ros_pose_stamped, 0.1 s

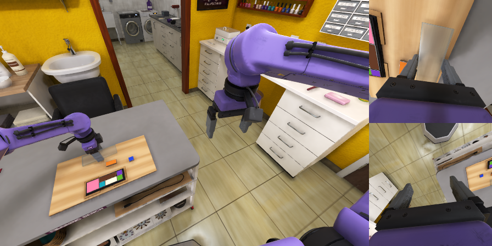R 378 -193 324, 0 0 -100, 0 100 0, 94. L 596 314 31, 0 0 -100, 95 30 0, 59. Base. Camera 131 -16 624, 70 -14 -70, -20 -98 0
right_pose: {position: {x: 0.3783, y: -0.1930, z: 0.3236}, orientation: {x: 0.000, y: 1.000, z: 0.000, w: 0.000}}
right_gripper: {position: 0.0940}
left_pose: {position: {x: 0.5961, y: 0.3140, z: 0.0312}, orientation: {x: 0.591, y: 0.807, z: 0.002, w: 0.000}}
left_gripper: {position: 0.0589}
base: {forward: 0.0000, left: 0.0000, turn_left: 0.000}

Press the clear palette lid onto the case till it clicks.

right_pose: {position: {x: 0.3777, y: -0.1931, z: 0.3238}, orientation: {x: 0.000, y: 1.000, z: 0.000, w: 0.001}}
left_pose: {position: {x: 0.5700, y: 0.3053, z: 0.0520}, orientation: {x: 0.595, y: 0.804, z: -0.005, w: -0.002}}
left_gripper: {position: 0.0494}
base: {forward: 0.0002, left: 0.0000, turn_left: 0.000}
